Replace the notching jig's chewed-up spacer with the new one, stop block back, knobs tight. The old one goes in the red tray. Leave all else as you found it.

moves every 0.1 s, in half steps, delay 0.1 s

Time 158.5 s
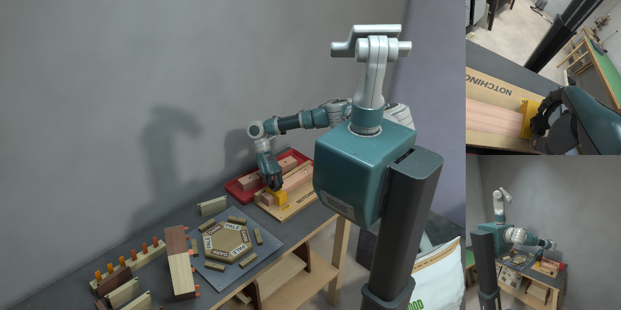C535 R520768577499600500543501410035t515521624i524571625m506571625r490540566l478539560e580695579

Rt500504500i500496500m500496500
R500498497502506499500t500499500i500496500m500501500
R500498500502526499500t500501500i500501500m500499500
R500500500500546500500t501516496i499494498m500492497r500501498l500500499
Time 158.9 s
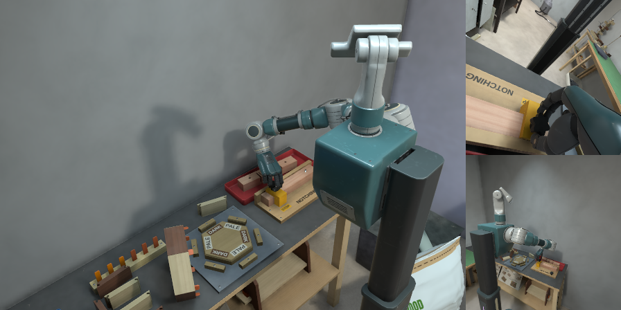C535 R520768577499600501534501406033t515522624i524570625m506571626r490540566l478539560e581695579

R500500497501570502500t503532490i498485496m499483494r500500497l501500497e555504506
R500500497501588502500t505541482i498480493m499477490r500500497
R500498497498598501500r500500497l501501497
R500498497498600501500t510540482i497480493m500479491r500500497l501501497e591502502
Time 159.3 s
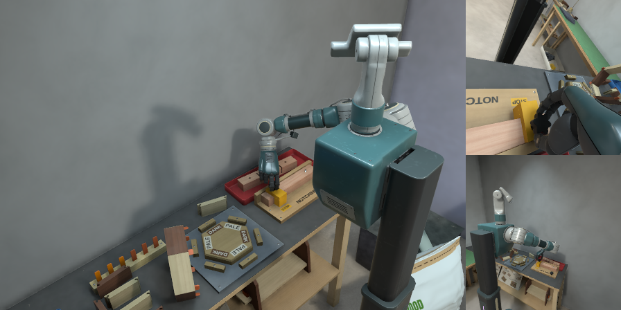C535 R520768578499600500473500404026t508526623i525566624m506568625r490540562l479539556e595697580

R500498497501598502500i496481494m499478491r500500497
R499498496501598502500t515539483r500500497l500500498
R499498498501600502500
R499498498501596502500t519540482r500501497l500500498e568480494
